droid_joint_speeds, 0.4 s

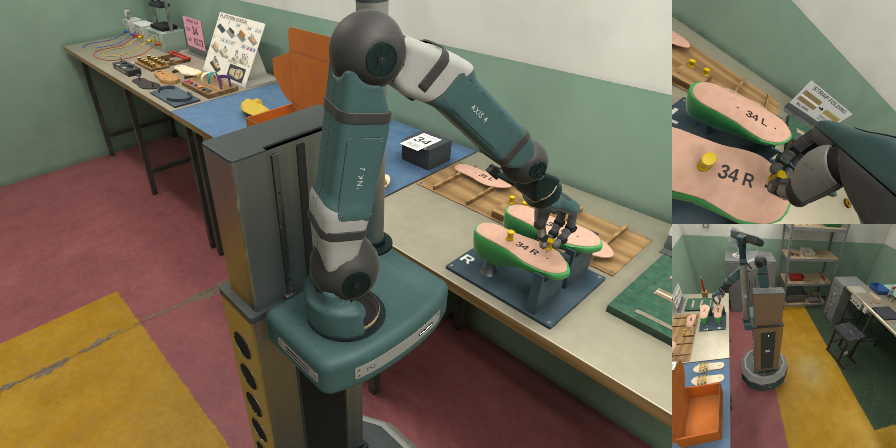R joints -70 1 133 10 1, 195 418 155, -1 0 -100, 35 94 0, 4, tips 15 37 124, 24 55 125, 6 57 125. Torso joints 540. Base. Camera 558 -409 748, -65 52 -55, 64 77 -4

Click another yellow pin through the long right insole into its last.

[0.01, 0.02, 0.01, -0.02, -0.01, 1.00, 0.000, 0.000, 0.000, 0.000, 0.000, 0.000, 0.000, 0.000, 0.000, 0.000, 0.000, 0.000, 0.000]
